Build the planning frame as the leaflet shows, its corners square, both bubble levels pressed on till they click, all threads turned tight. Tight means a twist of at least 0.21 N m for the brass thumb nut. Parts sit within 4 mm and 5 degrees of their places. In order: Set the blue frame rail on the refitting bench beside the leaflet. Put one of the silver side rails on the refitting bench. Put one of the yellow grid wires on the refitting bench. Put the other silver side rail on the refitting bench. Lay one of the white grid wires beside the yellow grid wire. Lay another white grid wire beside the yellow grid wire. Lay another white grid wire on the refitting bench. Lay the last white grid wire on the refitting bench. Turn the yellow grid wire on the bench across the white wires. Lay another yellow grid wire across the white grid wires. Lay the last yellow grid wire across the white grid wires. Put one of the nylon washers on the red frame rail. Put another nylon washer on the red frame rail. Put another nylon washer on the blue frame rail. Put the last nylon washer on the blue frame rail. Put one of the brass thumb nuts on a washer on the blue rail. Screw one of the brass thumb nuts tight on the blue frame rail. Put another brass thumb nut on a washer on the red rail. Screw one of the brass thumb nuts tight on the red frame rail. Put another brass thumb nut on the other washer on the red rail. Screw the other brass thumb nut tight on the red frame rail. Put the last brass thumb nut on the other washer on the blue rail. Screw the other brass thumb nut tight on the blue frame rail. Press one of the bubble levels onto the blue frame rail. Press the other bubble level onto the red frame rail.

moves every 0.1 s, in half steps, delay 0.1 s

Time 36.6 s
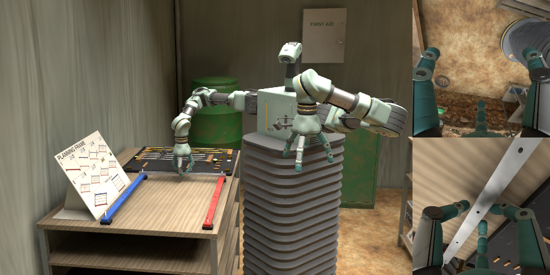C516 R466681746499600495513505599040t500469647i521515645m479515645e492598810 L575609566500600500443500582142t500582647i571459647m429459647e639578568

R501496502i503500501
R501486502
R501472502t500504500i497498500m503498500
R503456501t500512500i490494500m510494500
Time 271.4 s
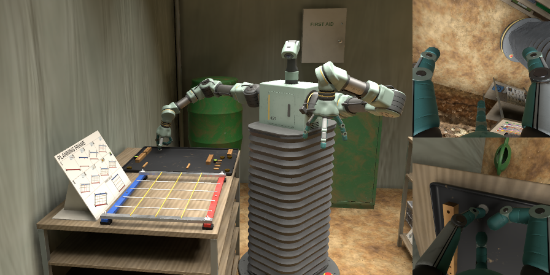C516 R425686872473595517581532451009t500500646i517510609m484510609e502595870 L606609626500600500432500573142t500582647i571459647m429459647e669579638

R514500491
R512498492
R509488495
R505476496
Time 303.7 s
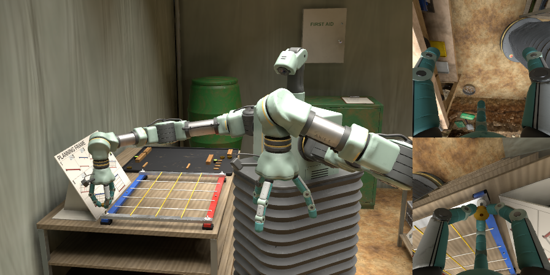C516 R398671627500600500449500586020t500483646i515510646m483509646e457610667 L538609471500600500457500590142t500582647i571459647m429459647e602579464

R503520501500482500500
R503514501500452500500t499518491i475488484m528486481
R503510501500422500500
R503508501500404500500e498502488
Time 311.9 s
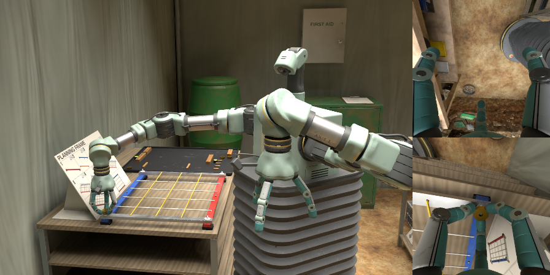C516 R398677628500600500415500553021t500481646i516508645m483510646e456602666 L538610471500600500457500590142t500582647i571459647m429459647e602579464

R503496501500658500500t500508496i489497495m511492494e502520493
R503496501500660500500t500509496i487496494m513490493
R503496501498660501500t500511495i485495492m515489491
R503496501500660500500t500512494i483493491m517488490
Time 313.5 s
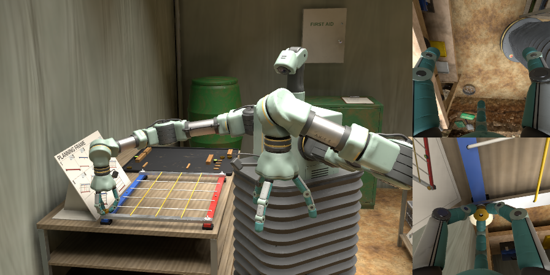C516 R399677628500600500557500418021t500482645i516508645m483509646e457610667 L538609471500600500457500590142t500582647i571459647m429459647e602579463

R502496499501660502500e503524489
R502496499500660500500
R500496500498662501500
R500496500500662500500
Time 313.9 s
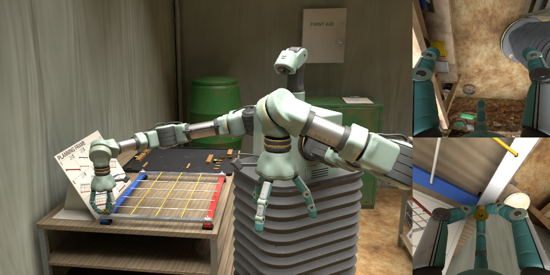C516 R399677628500600500472500404021t500482645i515508645m483509646e458614667 L538610471500600500457500590142t500582647i571459647m429459647e602579463

R501496502500660500500i483495492
R501496502500660500500
R503496501500634500500
R503496501500588500500
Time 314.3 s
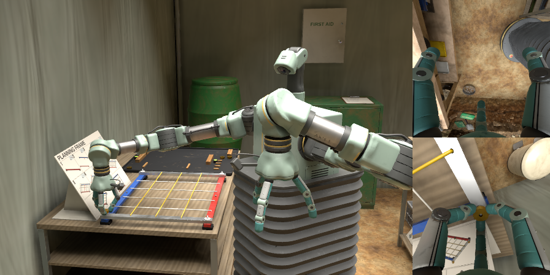C516 R398677627500600500408500461021t500482645i515509645m483509646e458617665 L538610471500600500457500590142t500582647i571459647m429459647e602579463

Rt500510496i486496494m515490492
Rt500508497i489498496m512491494
Ri489498495
R503496503m512491493
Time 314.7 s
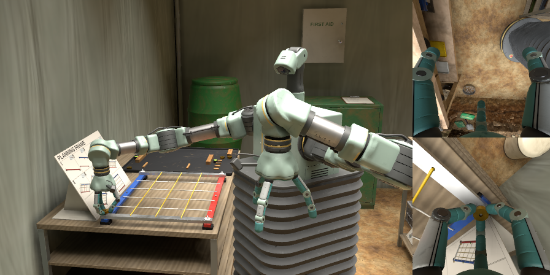C516 R398677627500600500401500488021t500481646i515509646m482509646e459618665 L538610471500600500457500590142t500582647i571459647m429459647e602579463

Ri489497495m513491493
hold
R504496505
R504494505
Ri489496494m514491492
Rt500510495i487495493m516490491
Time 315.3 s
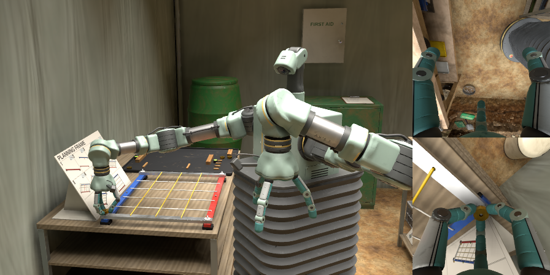C516 R399677628500600500401500487021t500482646i515510646m482509646e459618665 L537610471500600500457500590142t500582647i571459647m429459647e602579464

Rt500511495i485493492m517489490
Rt500512494i484493491m518488489
hold
R502494506t500509496i488495494m514491492
Rt500503499i496498498m505497498
R502492506t500499500i501500500m499500500
Rt500498500i502501500m498501500
R501492504501492502500t500497500i502502500m497501500
R503494503501454502500t500496500i502502500m496502500
R503496501500408500500t500495500i503502500m497502500
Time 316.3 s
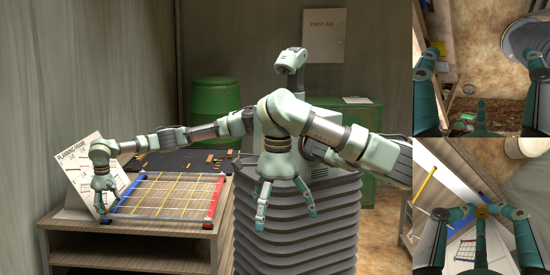C516 R399676628500600500401500485028t500479646i519511646m480510646e459617666 L538609471500600500457500590142t500582647i571459647m429459647e602579463

R503498501500370500500i503502500m498502500
R503498501500354500500i503501500
R503498503500350500500m499501500
R503496503500348500500t500499500
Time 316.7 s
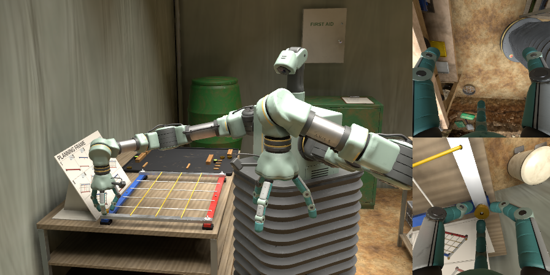C516 R399676628500600500425500434035t500475646i522513646m478512646e458615667 L537610471500600500457500590142t500582647i571459647m429459647e602579463

R503496503500348500500t500499501
R501498504500348500500
R501498504500348500500
R501498504500348500500
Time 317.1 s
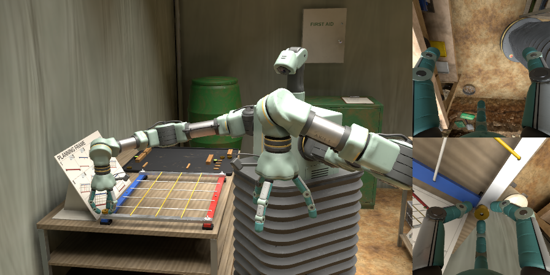C516 R399676628500600500499500400037t500474647i523513646m477513646e458612668 L538610471500600500457500590142t500582647i571459647m429459647e602579463

R501498502500348500500
R501496502500348500500
R501498502500348500500
R501496502500348500500
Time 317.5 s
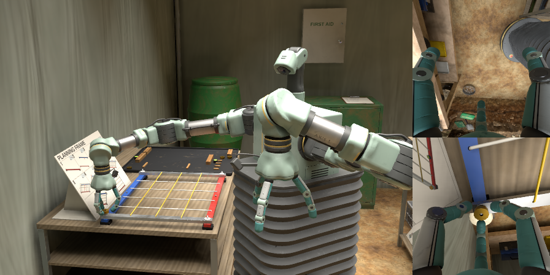C516 R398676628500600500581500441037t500474647i523513646m477513646e457609668 L538610471500600500457500590142t500582647i571459647m429459647e602579463

R501498502500348500500
R503498501500348500500
R502498499500348500500
R503498501500346500500e496498487
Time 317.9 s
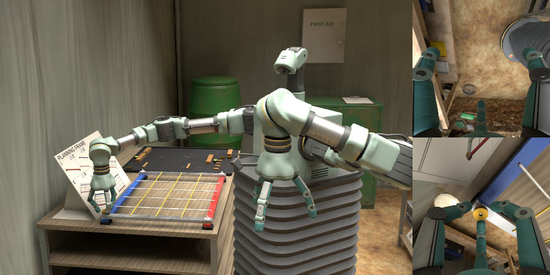C516 R398676628500600500599500511037t500474647i523513646m477513646e457607667 L538610471500600500457500590142t500582647i571459647m429459647e602579463

R502498499500346500500
R502498499500348500500
R502498499500348500500
R503498501500348500500
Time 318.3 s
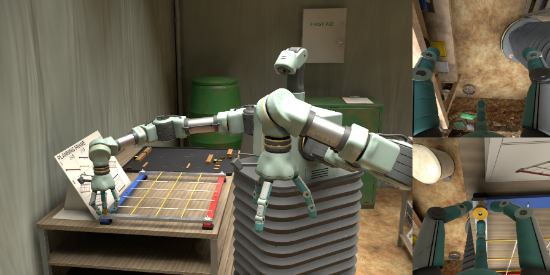C516 R398677628500600500557500582037t500474647i523513646m477513646e457606667 L538610471500600500457500590142t500582647i571459647m429459647e602579463

R503498501500348500500
R503498501500348500500t500505500i497498500m504498500
R503496501500348500500i492495500
R504498501500348500500t500506500i497498500m504498500
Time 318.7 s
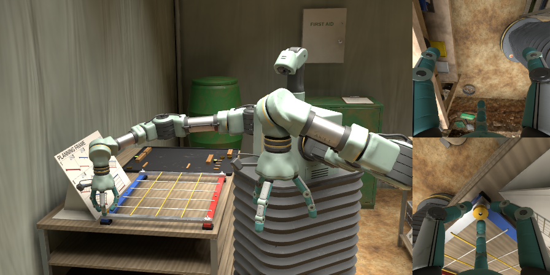C516 R398677628500600501477499597035t500475647i522513646m478513646e456604666 L538609471500600500457500590142t500582647i571459647m429459647e602579463

R504498501499348498500t500506500i496498500m504498500
R504498501499354498500i497498500m504498500
R503498501500394500500t500502499i499499500m501500500
R501498504500448500500t500507496i493496496m508496496
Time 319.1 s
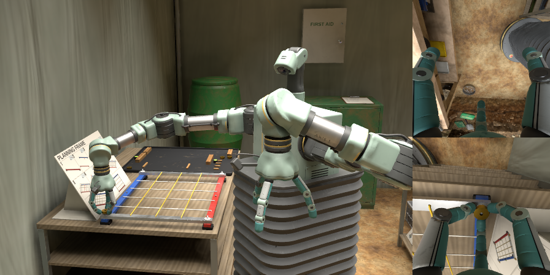C516 R398677628500600500412500548024t500480648i517510647m482510647e456602666 L538610471500600500457500590142t500582647i571459647m429459647e602579463

R501498504500526500500t500512494i487492492m515493492
R501498502500592500500t500511495i488492493m514494493
R501496502500636500500m512495494
R501496502500654500500t500512495i486493493m513494494
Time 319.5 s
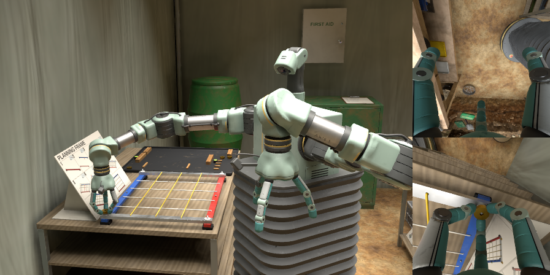C516 R398677628500600501410500543021t500481646i517509646m484509646e456602666 L538610471500600500457500590142t500582647i571459647m429459647e602579463

R501496502500660500500t500513494i484492492m515492492
R499496504501660502500t500515493i482491490m516491491
R499496504501662502500
R500496506501662502500m517492491e501520497
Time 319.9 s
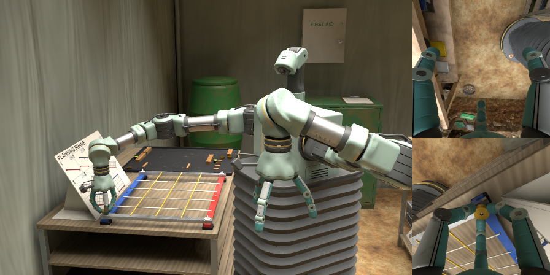C516 R398677628501600500473500596021t500482646i516509646m484509646e456603666 L538610471500600500457500590142t500582647i571459647m429459647e602579463

R502496506500662500500
R502496506500660500500
R502496506500660500500
R504496507500662500500
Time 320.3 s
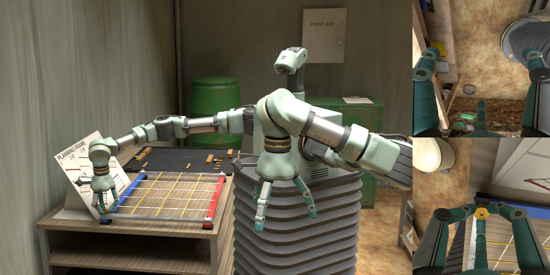C516 R398677628501600500558500581021t500482646i516509646m484509646e457606666 L538610471500600500457500590142t500582647i571459647m429459647e602579463

R504496507500662500500
R504496507500662500500
R504496507500662500500
R506496506500662500500
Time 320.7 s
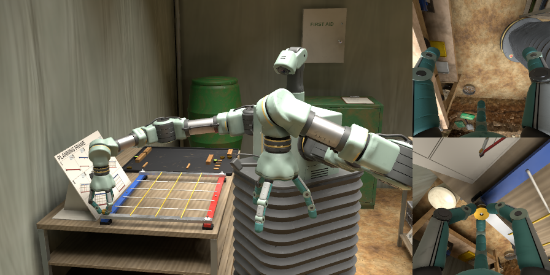C516 R398677628500600499600500494021t500482646i516509646m484509646e457609667 L537610471500600500457500590142t500582647i571459647m429459647e602579463

R506496506500662500500
R506496504500662500500
R506496504500660500500
R505496503499660498500
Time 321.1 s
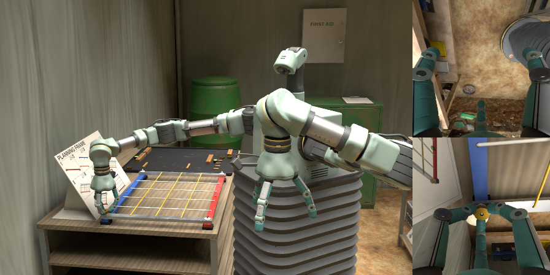C516 R398677628499600500558500419021t500483646i516510646m484509646e458611668 L537610471500600500457500590142t500582647i571459647m429459647e602579463

R505496503499660498500
R504496501499662498500
R504496501500662500500e501524485
R504496501500662500500
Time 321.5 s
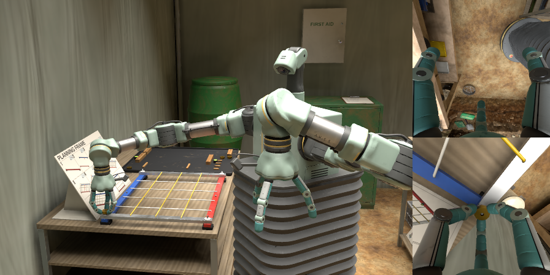C516 R398677628500600500484500401021t500483646i516510646m484509646e458613667 L537609471500600500457500590142t500582647i571459647m429459647e602579463

R504496499500660500500
R502496499500652500500
R502496499500612500500
Rt500511495i485491492m515494493
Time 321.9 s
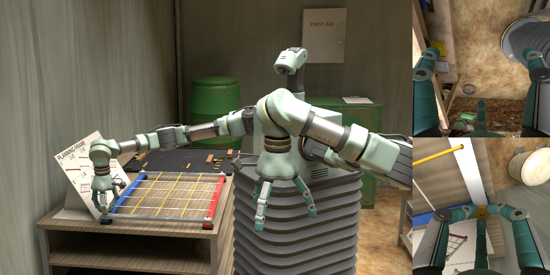C516 R399677628500600500409500458021t500483646i517510646m484509646e459617666 L538609471500600500457500590142t500582647i571459647m429459647e602579464

Rt500509495i487492493m513495493
Rt500509496i488493494m512495494
hold
hold
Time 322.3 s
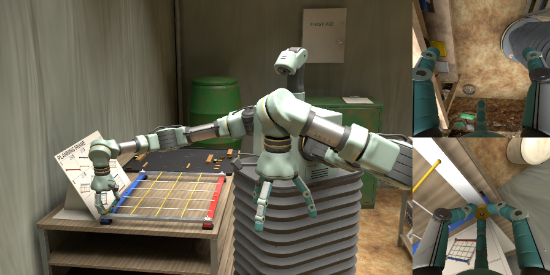C516 R399677628500600500403500475022t500482646i517509646m484510646e459617666 L538609471500600500457500590142t500582647i571459647m429459647e602579464

R503494501t500505498i493497497m506498498
Rt500500499i499500500m501500500
R501494504t500499500i501501500m499501500
R501494504500492500500t500498500i502501500m498501500
R501494504500452500500t500497500i503502500m497502500
R501496504500404500500t500494500i504503500m496502500
R501496504500364500500i503502500m496502500
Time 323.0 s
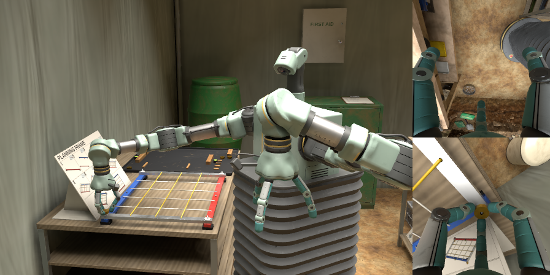C516 R398676628500600500405500469027t500479647i520511646m482511646e458617666 L538610471500600500457500590142t500582647i571459647m429459647e602579463

R501498504500346500500
R503498503500340500500
R503498501500340500500
R503498501500340500500
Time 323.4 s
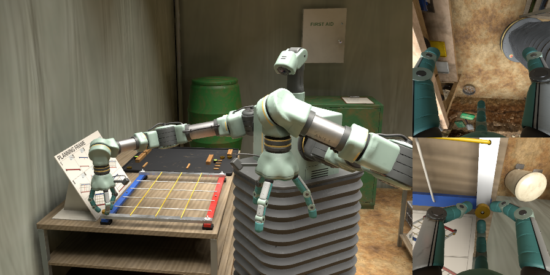C516 R398676628500600500454500411036t500474647i522513646m478513646e458614667 L538609471500600500457500590142t500582647i571459647m429459647e602579463

R500496500500340500500m499500500
R503498501500338500500
R503498501500338500500
R503498501500338500500
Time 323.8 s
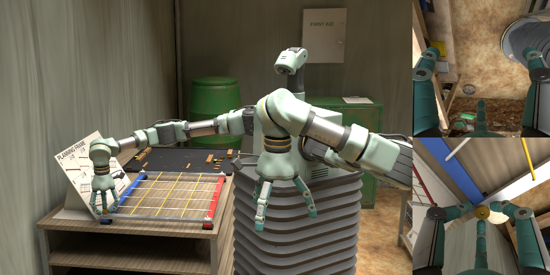C516 R398676628500600500540500409036t500474647i522513646m477513646e457611667 L538610471500600500457500590142t500582647i571459647m429459647e602579463

R503498501500340500500
R503498501500340500500
R503498501500340500500
R503498501500338500500
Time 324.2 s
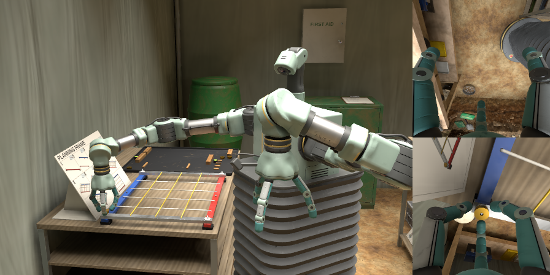C516 R398677628500600500597500474036t500474647i522513646m477513646e457608667 L538609471500600500457500590142t500582647i571459647m429459647e602579463

R503498501500338500500
R504498501500338500500
R503496501500340500500
R504498501500340500500
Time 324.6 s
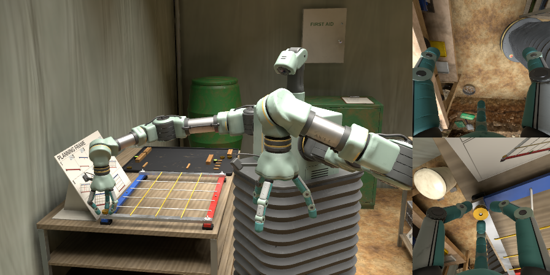C516 R398677628500600500580500560036t500474647i522513646m477513646e457606667 L538610471500600500457500590142t500582647i571459647m429459647e602579464

R503498501500340500500e499498490
R503498501500338500500
R503498503500338500500t500504500i497498500m503498500
R503498503500338500500t500505500i496498500m508495500
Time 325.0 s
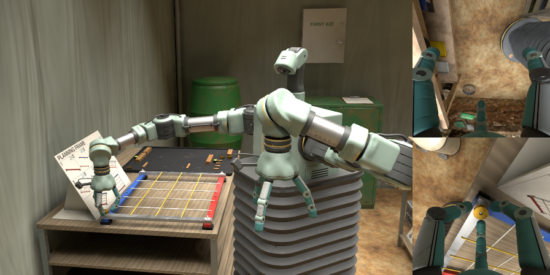C516 R398677628500600500504500600036t500474647i522513646m477513646e457604667 L538609471500600500457500590142t500582647i571459647m429459647e602579463

R503498503500340500500t500505500m504498500
R503498503500340500500t500505500i496498500m504498500
R503498503500348500500t500505500i496498500m503499500
R501498504500388500500t500503499i497498499m503499499
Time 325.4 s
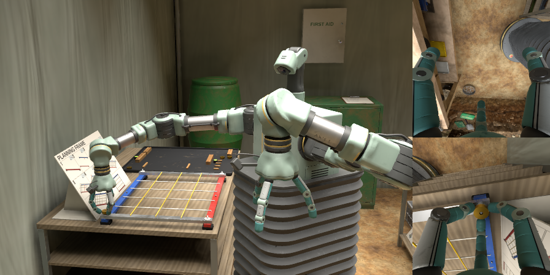C516 R399677628500600500425500566026t500479647i519511647m482510646e456603667 L538610471500600500457500590142t500582647i571459647m429459647e602579463

R501498504500444500500t500507496i491494495m510495495
R503498501500526500500t500512494i484490491m516491491
R503496501500592500500t500514493i482488489m518491490
R503496501500636500500i483489490m517492491
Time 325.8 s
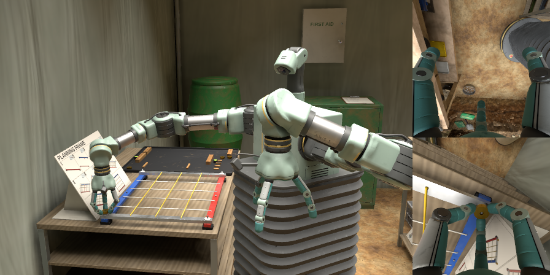C516 R399677628500600500404500528021t500481646i517510646m485508646e456602667 L538610471500600500457500590142t500582647i571459647m429459647e602579463

R502496499500654500500m516492491
R502496499500658500500
R500496500500660500500
R500496500498660501500
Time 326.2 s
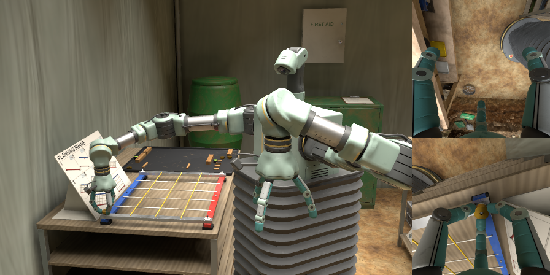C516 R399677628500600501452500588021t500481646i517509646m485508645e456603666 L538609471500600500457500590142t500582647i571459647m429459647e602579463

R501496502500662500500
R501496502500662500500
R501496502500662500500e499522492
R499496504501660502500
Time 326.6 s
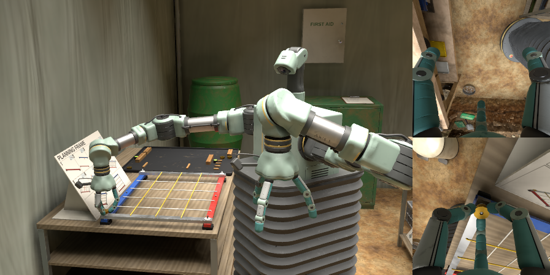C516 R399677628501600500538500592021t500481646i517509646m485508645e457605666 L538610471500600500457500590142t500582647i571459647m429459647e602579463

R499496504501660502500
R500496506500660500500
R500496506500662500500
R502496508500662500500
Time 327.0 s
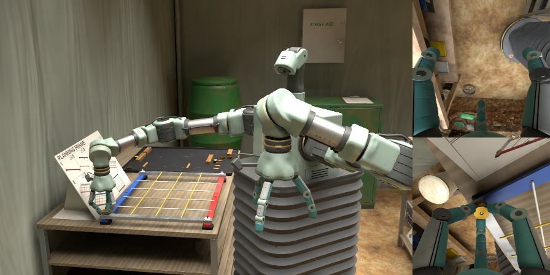C516 R398677627500600500596500529021t500482646i517510646m485508645e457608667 L538610471500600500457500590142t500582647i571459647m429459647e602579464

R502496508500662500500
R502496508500662500500
R504496507500662500500
R504496507500662500500
